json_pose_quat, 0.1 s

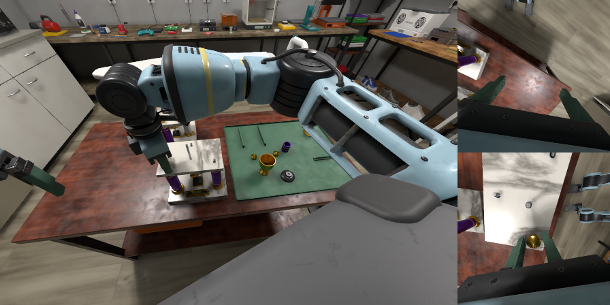R 508 13 177, 0 0 -100, -99 -10 0, 35. L 477 265 246, 0 0 -100, 0 100 0, 110. Base. Head -26 49. Camera 206 -34 514, 59 -29 -76, -44 -90 0
{"right": {"position": [0.508, 0.013, 0.177], "rotation": [0.002, 0.743, -0.669, 0.000], "gripper": 0.035}, "left": {"position": [0.477, 0.265, 0.246], "rotation": [0.000, 0.000, -1.000, 0.000], "gripper": 0.110}, "base": [0.000, 0.000, 0.000], "head": [-0.452, 0.859]}

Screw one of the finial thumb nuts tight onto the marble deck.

{"right": {"rotation": [0.002, 0.881, -0.474, 0.000]}}
